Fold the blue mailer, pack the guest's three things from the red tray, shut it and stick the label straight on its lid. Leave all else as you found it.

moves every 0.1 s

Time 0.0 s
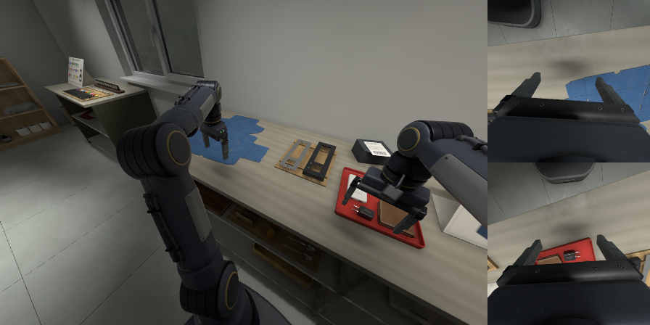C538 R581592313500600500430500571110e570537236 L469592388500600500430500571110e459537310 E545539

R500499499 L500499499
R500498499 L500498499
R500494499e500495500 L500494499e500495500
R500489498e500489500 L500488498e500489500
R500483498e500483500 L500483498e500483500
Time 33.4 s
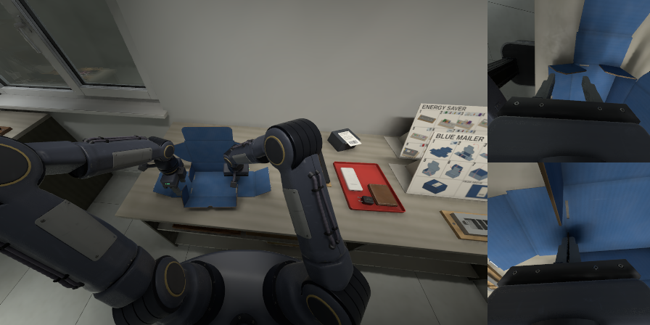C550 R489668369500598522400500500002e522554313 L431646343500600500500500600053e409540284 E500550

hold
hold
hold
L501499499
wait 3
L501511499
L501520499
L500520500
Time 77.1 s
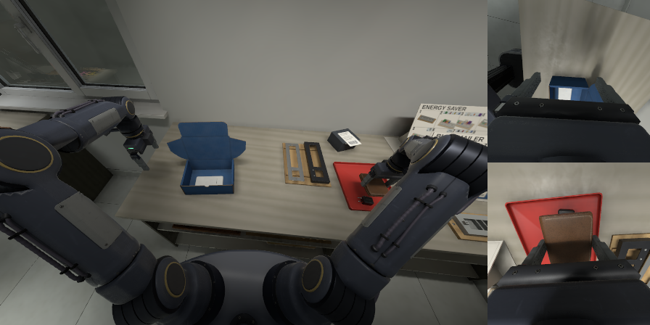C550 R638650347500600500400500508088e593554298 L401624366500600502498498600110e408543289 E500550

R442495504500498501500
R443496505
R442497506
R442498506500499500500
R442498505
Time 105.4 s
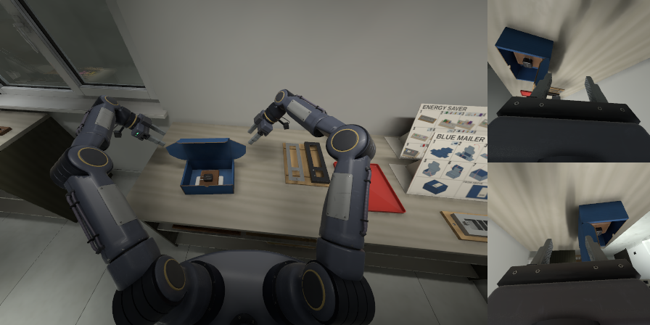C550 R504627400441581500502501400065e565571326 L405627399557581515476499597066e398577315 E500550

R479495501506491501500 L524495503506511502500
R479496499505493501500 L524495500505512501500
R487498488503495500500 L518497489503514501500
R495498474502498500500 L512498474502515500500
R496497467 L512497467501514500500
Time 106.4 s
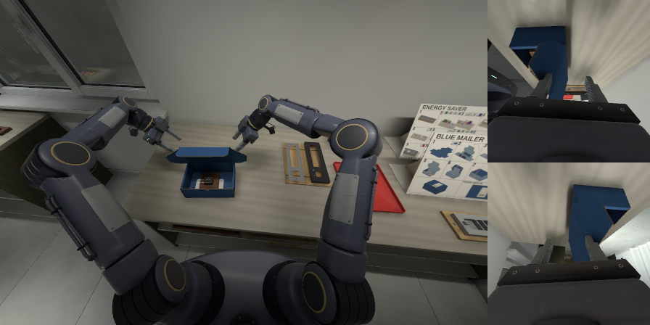C550 R486625386441581499513509401065e563562322 L425625385558581502509491599066e400563307 E500550

R484501494502497500500 L518500495502503500500
R489501493504495500490 L513501493504505500489
R493503484503495500500 L510503484503504500500
R495505476 L509506476502502500500
R497511471 L506511472
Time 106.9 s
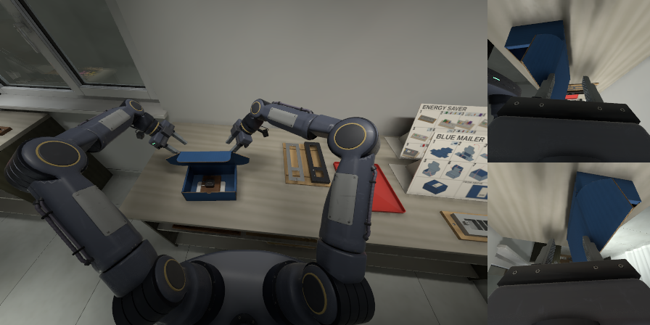C550 R480627380442581498519512402054e562560321 L431627379558581501515488598054e399559302 E500550

R500515473 L503516474
R501521478 L501521478
R502525482 L501523482
R502527487501499500500 L500525487500501500500
R502526492503497500500 L500525492502503500500
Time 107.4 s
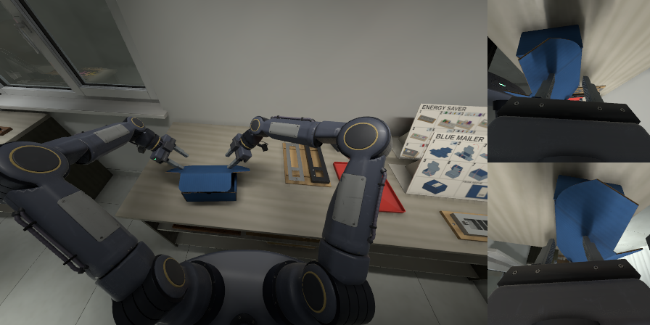C550 R480637370441581498519512403055e566559320 L432637369559581501516487598055e396557297 E500550

R503518497506492500500 L498519497506508500500
R504509499510488500500 L496511499510513501500
R505504500512485501500 L494507500512515501500
R505502500512485501500 L494503500512515501515
R503502499508489500500 L485495498508509503500
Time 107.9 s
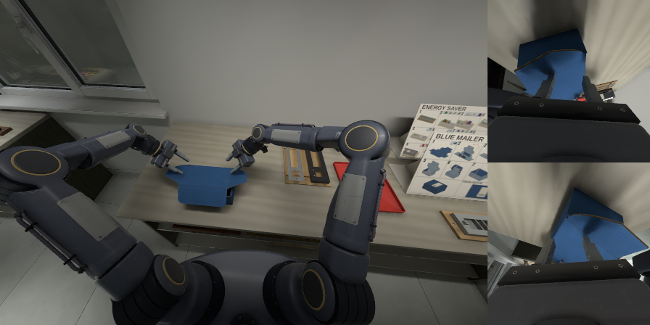C550 R482643369441581499538527412055e569563321 L430643368559581501535474590054e393560298 E500550

R501500499 L476483495503501505500
L477475490498494509500
L486472485495490512500
L495469482494488514500
L497470482493487515500
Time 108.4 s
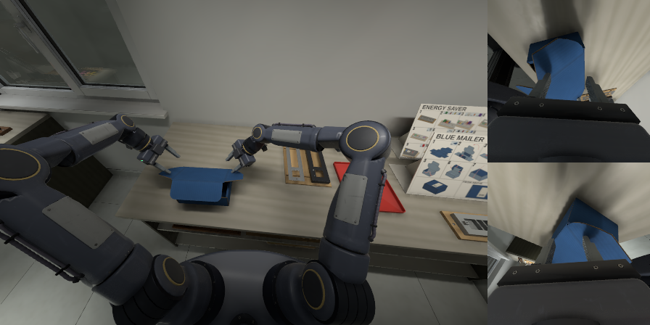C550 R482643369441581499542530414054e569563321 L422631363545589503529482594070e399549288 E500550

L503474484493487515500
L511478487494487515500
L528487492496488516500
L543495497497489516500
L552500499497489517500
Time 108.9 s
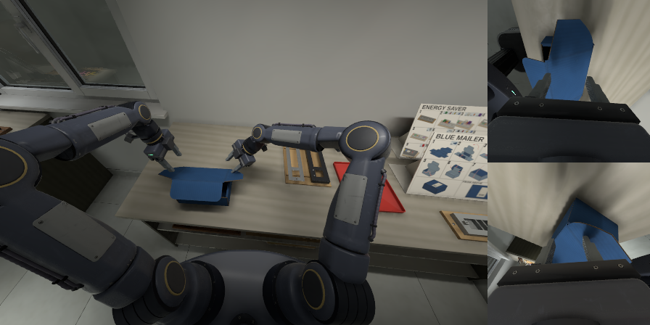C550 R482643369441581499542530414054e569563321 L432623358519598501511496599070e410540283 E500550

R503501498 L552503500498489516500
R513499498499502499500e503495495 L540514499499491512500
R524497499497504498500 L524526499499494507500
R522500499495509495500 L511527500
R510505498493513493500 L504517502500499501500
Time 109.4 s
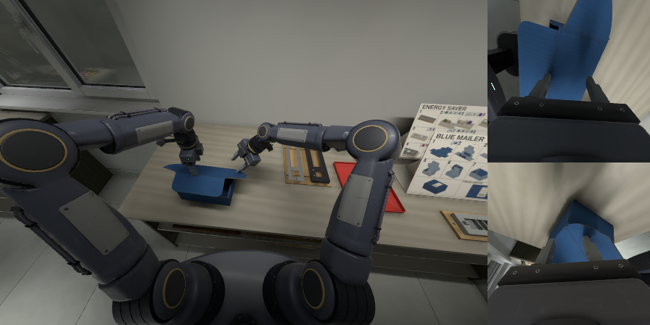C550 R488642369443582500537525411055e571560318 L448631358500600500498500600070e417540293 E500550

R500508496492515492500 L500511501
R498510496491516492500 L499510502e496505507
R497511495491516492500 L499510502
R497512496491516492500 L500510502
R495515495492515493500 L500506501
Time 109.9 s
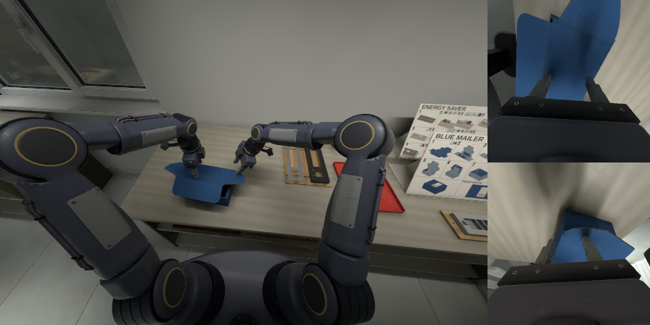C550 R488646368456590500514507401054e561556318 L448637359500600500498500600070e417543297 E500550

R495519495493513494500
R494523496496508496500
R493527497
R495524499
hold
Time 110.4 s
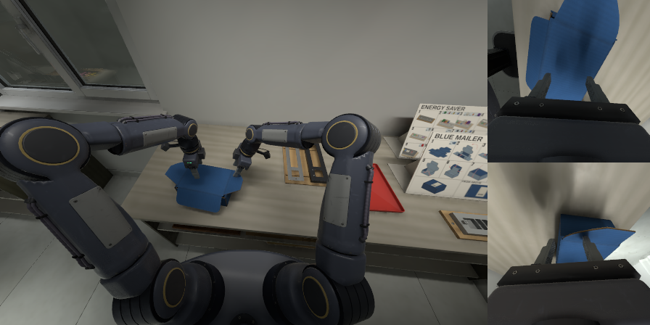C550 R487649368460592497503498400055e555557320 L448637360500600500498500600070e416543298 E500550

R496523499
hold
hold
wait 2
L498500501
hold
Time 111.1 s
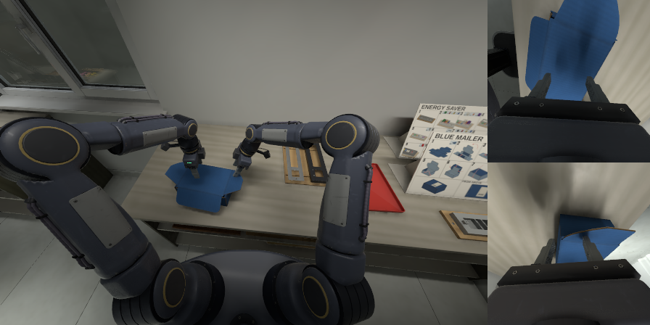C550 R487649368460592496503496400055e555557320 L448637360500600500498500600070e416543298 E500550

L498500501
hold
hold
R496518499 L479497505505504495497
R496515499 L458494510509507489494
R496511499 L445492513511509486500
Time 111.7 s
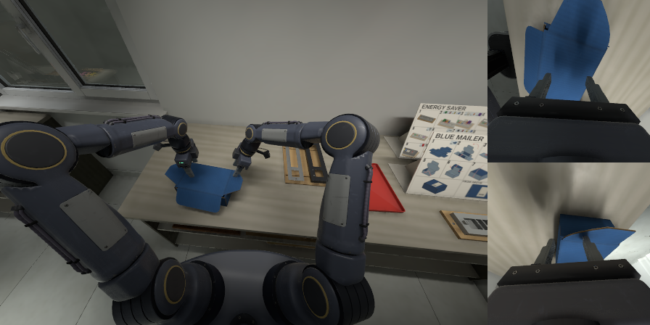C550 R487649368460592495503496400055e555557320 L443637362504600504501496600069e411543293 E500550

R497509499 L447493513512509487497
R497507499 L449493512512509487500
R499503499504501500500 L449492512512509487497
R504492502506502501500 L454493511512509486500
R510480504508502502500 L462495510511509487500
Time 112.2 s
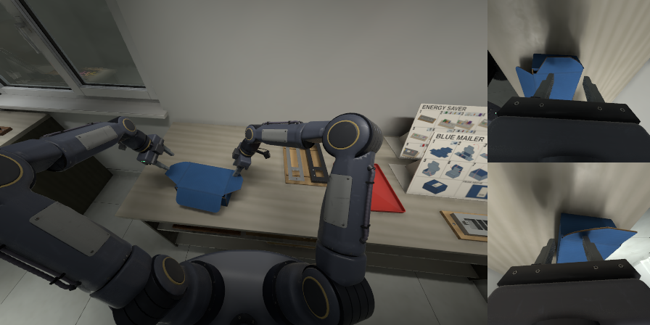C550 R487647368461592499502500400054e557555317 L415633369533592522514472595058e398547283 E500550

R518472503511503502500 L472497509511509487500
R525471500513503503500 L481500509512509487495
R533476493515504504500 L488502508512509487500
R539483486517504504497 L492502507512509487500
R539488481518504504500 L493502507512508487500
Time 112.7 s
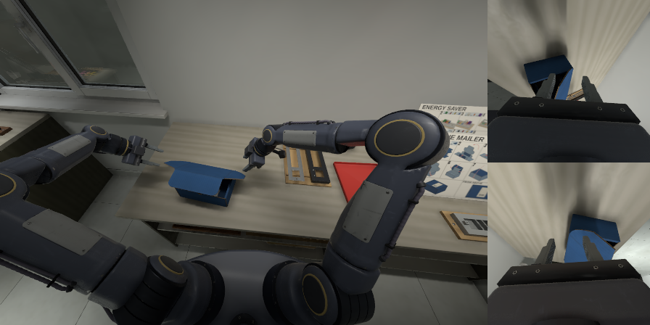C550 R501635366457587523495523403055e569543301 L404633373557576532519450585053e385559283 E500550

R534491479519504504500 L493502507511508487500
R520495478518504504500 L496501504507505492500
R506499477518504504500 L499500501502502497497
R496501474518505505500 L501499499500500500500
R492501474517504505500 L501500499
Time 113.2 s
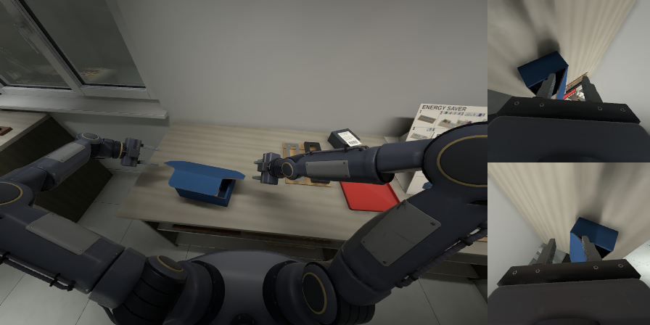C550 R509633356454573550487550414052e572535283 L402633376568564534518440578052e379568284 E500550

R494500483511503503500
hold
hold
hold
hold
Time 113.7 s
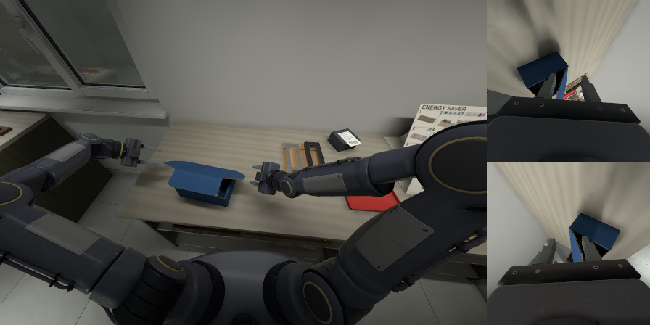C550 R507633351454565561482560422052e567532281 L402633376568565534518440578050e379568284 E500550

R501499499
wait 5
R501500499 L503499498
R501501499
hold
hold
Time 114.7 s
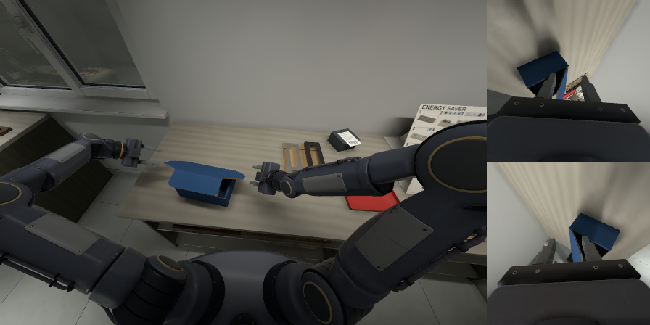C550 R507634351454565561482560422052e567533282 L403634376568565534518440578050e379568284 E500550

hold
R491502497507499497495 L509503495507502500497
R482506496513498494487 L517506491513504500489
R476510500512498494500 L524510492513504499500
R477512509508499496486 L528511498509503500481
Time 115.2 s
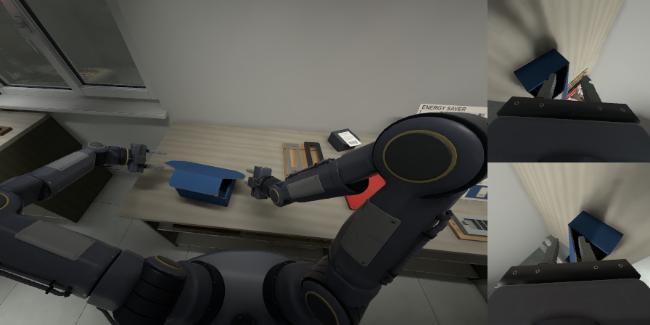C550 R500637351456559568488571430032e555532286 L410637373570559540521429567044e378568280 E500550

R477514515 L532513502505502500500e494510501
R478512514502499499500 L529512503e493513502
R487507508501500500500 L518508501501500499500
hold
R501499499
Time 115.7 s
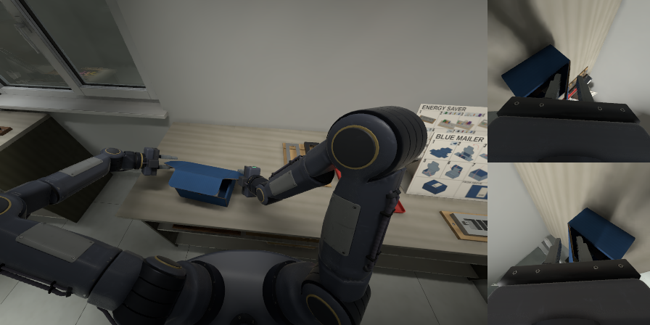C550 R493641356457558570489573433030e543536295 L419641374571557541521427565031e375573280 E500550

R501499499500500500470 L501498499500500501469
hold
L501499499500500500500
hold
hold
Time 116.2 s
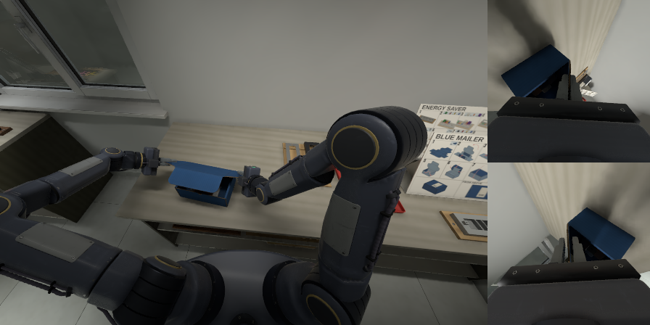C550 R493641356457558569489573433007e543536295 L419641374571557542521427565003e375573280 E500550

hold
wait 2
R501499499499500501500 L501499500499500500500
R503497502493500503500 L503497502492499501500
R506495507487500505500 L507494506485498502500
R513493512483500506500 L513492508482496503500
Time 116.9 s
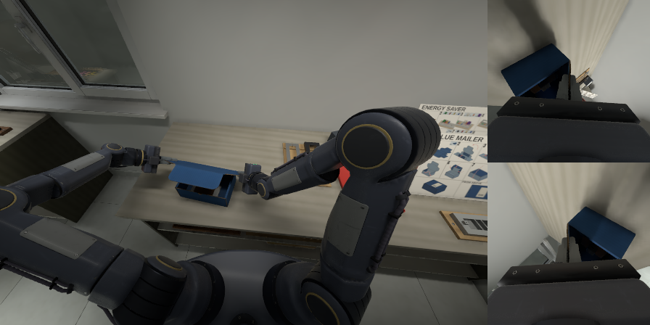C550 R493640357456561566487569428002e549536294 L420641375570560538521431570002e378570284 E500550

R518494515483499506500 L519492509482494503500
R523495518485498505500 L524494509484494502500
R525496520486498503500 L526494510485494502500
R528496523486497503500e550526512 L530495510485493502500
R533496526485496502500e543528513 L534495511484492502500
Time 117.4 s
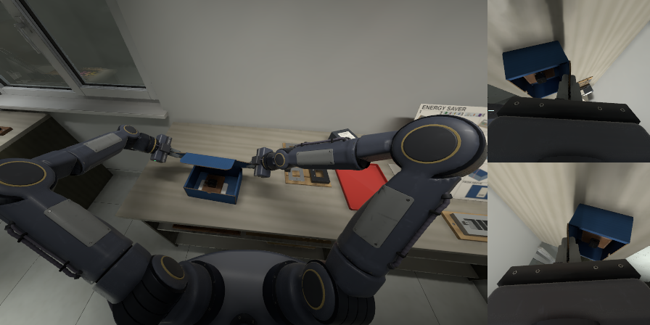C550 R505637367447573543485542410002e578545298 L430637381564574523515459590002e389564295 E500550

R536496529484497503500e531527514 L536496510483491501500
R537497530484499503500e519524515 L535496509484489500500
R535497528485503503500e509520515 L531497506486487499500
R532498523486508502500e504514512 L527497504488486499500
R527499517488512502500e500506507 L523498503490484498500
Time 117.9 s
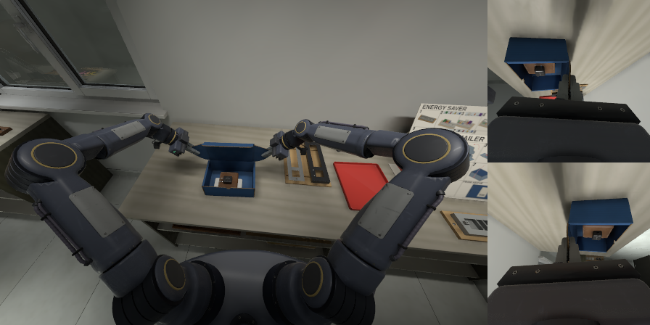C550 R522636381442578522483515403002e588556305 L446636385559579515496485599002e399560304 E500550

R521499510491515501500e498499501 L519498502492483498500
R513499504493518500500 L514498499494481498500
R507499499495519500500 L510498496496481498500
R502500495497519500500 L507499495498481499500
R499500493498519500500 L505499494499480499500
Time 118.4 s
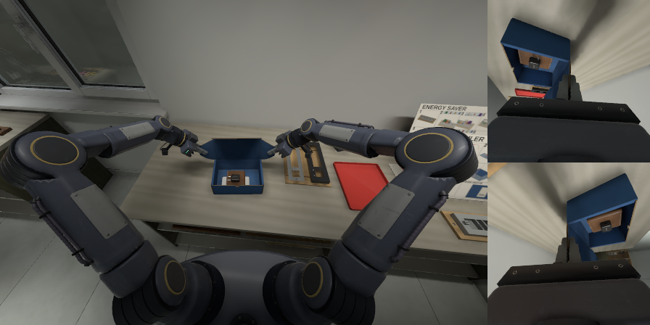C550 R528636384446579528458504409002e587553302 L453636385555580523468495594002e404554301 E500550

R496500493499518499500 L504499493499481499500
R495501493499518499500 L504499493500480499500
R495501493499518499500 L505500493500481499500
R495501493499518499500 L506500493500481499500
R495501494499517500500 L506500494500481499500
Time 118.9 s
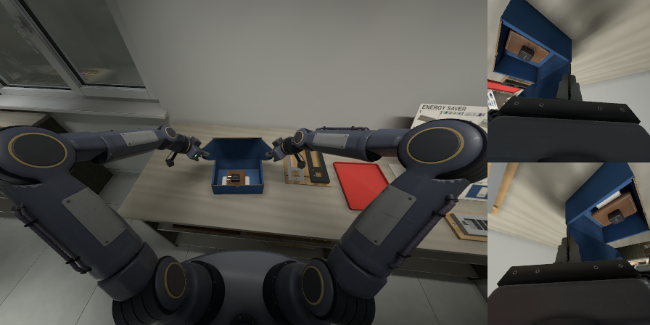C550 R526636381458579546428503430002e578544297 L456636382544579542434497575002e409546295 E500550

R494501494499517500500 L507500494500481499500
R494501494499517500500 L507500494500482499500
R493501495499517500500 L507500494500482499500
R493501495499517500500 L508500495500482499500
R493501496498518500500 L508500495499481499500
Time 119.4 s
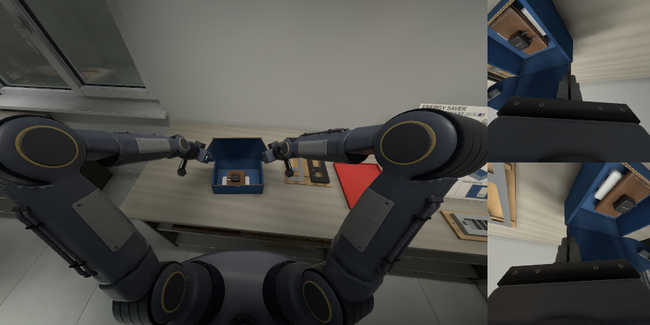C550 R523636379472578556412502453002e559536293 L458636380530579554414498551002e423538292 E500550

R493502496498518500500 L509501496499482499500
R493502496498518500500 L509501496499481499500
R493502497499518500500 L509501496500481499500
R493502497499517500500 L509501497499482499500
R493502498498517500500 L509501498499482499500
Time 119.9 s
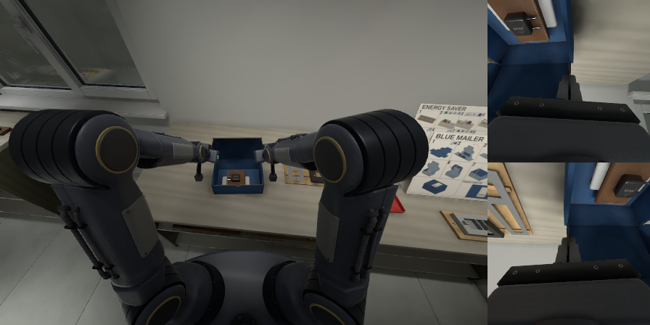C550 R520636378490578562401500484002e532534287 L462636378511578561402499518002e450533289 E500550

R493502498498518500500 L509501499499482500500
R494501499499514500500 L508501499500486500500
L505501499500493500500
hold
hold
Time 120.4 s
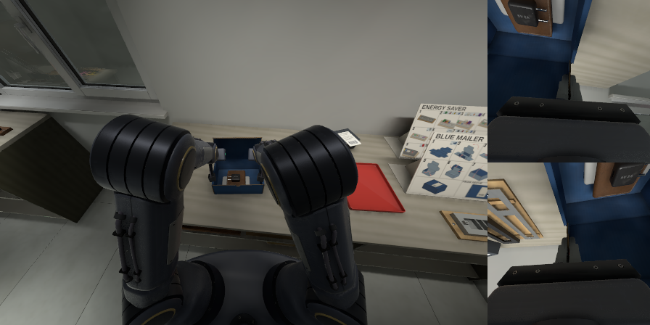C550 R517636378503578563400500506002e516537283 L464636378497578562400500495002e468535286 E500550

hold
hold
Le506502501
hold
Le509503500
hold
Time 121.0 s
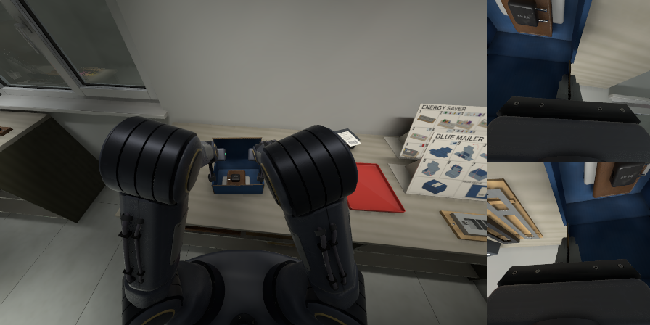C550 R517636378503578563400500506002e516537283 L464636378497578562400500495002e470535286 E500550

Le510503500
R500503497502500500500 L502503498503501500500
R499507493509500500500 L501507493510500500500
R499510489516500500500 L501510489516500500500
R499511488518500500500 L500511488518501500500
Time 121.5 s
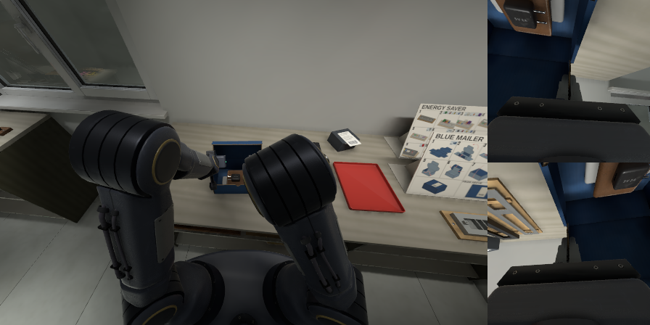C550 R517638376503569573400499506002e510539281 L464638376496568573400501494003e462534288 E500550

R499512489519500500500 L500512489518501500500
R500512490519500499500 L500513491518501500500
R500513490520499499500 L501513491519501501500
R501513492520498498500 L501514492519502501500
R501510494516498498540 L501511494514502501540
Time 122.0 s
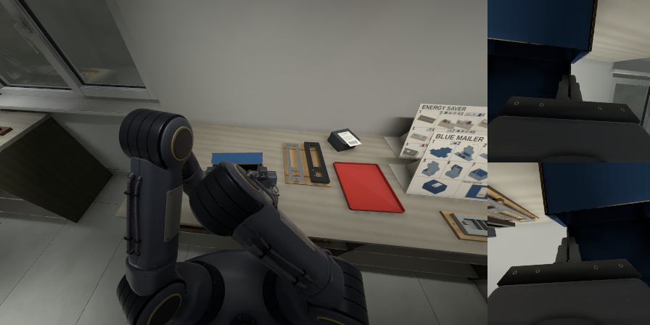C550 R517645371502537593400498503002e490555283 L464644371498535594400502498003e460544306 E500550

R501505496509499499540 L501506496507501501540
R500501498502500499540 L501502498501501500540
R500499499500500499540 L501500499499500500536
R500499499500500499530
R501500499500500500500
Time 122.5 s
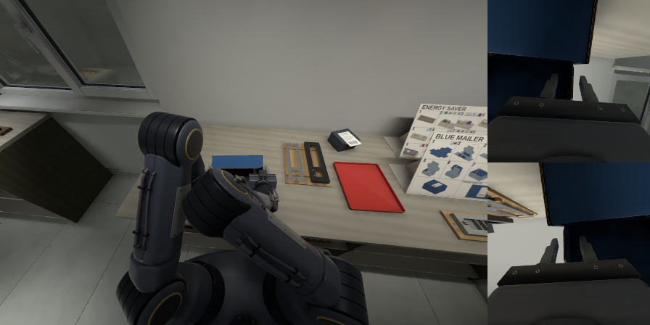C550 R517645370502532595400499503042e485561285 L464646370499532595400502498043e464549311 E500550

hold
hold
R502500495498497498518 L498500495499503502517
R507501485496492494500 L494501486496509505500
R512500478493487492513 L490501479494513508512
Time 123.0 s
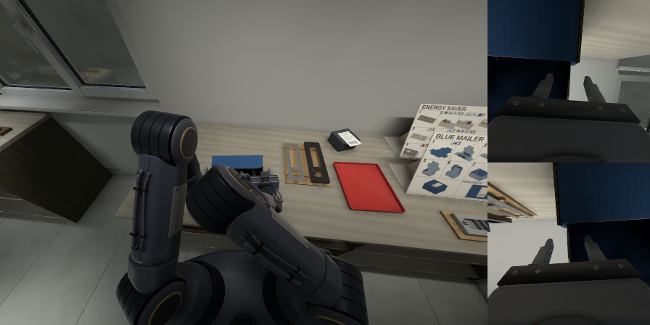C550 R518646368499535594400502498061e487559285 L464646368503535594400498504061e461547310 E500550

R515499477492484491500 L486500478492515509500
R516498481491484491503 L486498481492515509505
R516498486491484492500 L484496484491515508500
R514497490491483494500 L486492488491515506500
R512497493490483496500e545476509 L489487492490516504500
